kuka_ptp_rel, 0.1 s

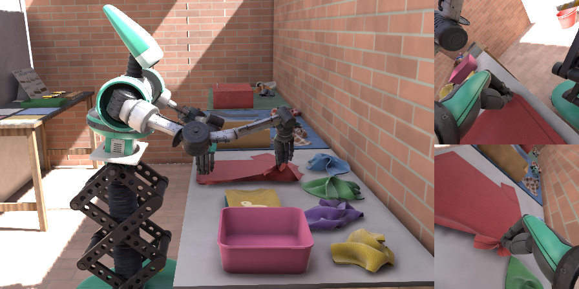R joints 72 23 -43 56 82 -87 -64, 620 -136 89, 0 -2 -100, 9 100 -2, 0, tips 13 44 124, 21 50 126, 2 51 125, -12 47 122, -28 49 109. L joints 59 27 -70 112 83 -63 -36, 316 -102 44, -6 -15 -99, 30 94 -16, 0, tips 15 -46 123, 22 -51 126, 4 -46 125, -12 -48 122, -28 -49 109. Torso joints 222. Base. Camera 386 -1720 600, 0 96 -27, 100 0 -2

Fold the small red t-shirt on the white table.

R: PTP_REL {A1 0.50, A2 -0.75, A3 -0.51, A4 0.28, A5 -0.65, A6 -0.20, A7 1.34}
L: PTP_REL {A1 -0.99, A2 1.56, A3 0.46, A4 1.72, A5 -1.38, A6 1.65, A7 1.66}
